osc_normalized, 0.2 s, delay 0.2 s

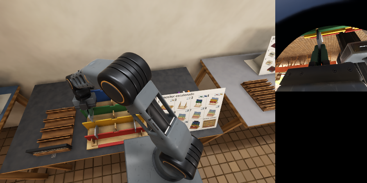R 336 352 263, -35 -1 -94, 0 -100 1, 5. Base. Camera 12 155 848, 57 -10 -81, -17 -99 0

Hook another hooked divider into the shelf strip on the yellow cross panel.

[0.000, 0.002, -0.012, 0.000, 0.000, 0.000, 1.00, 0.000, 0.000, 0.000]
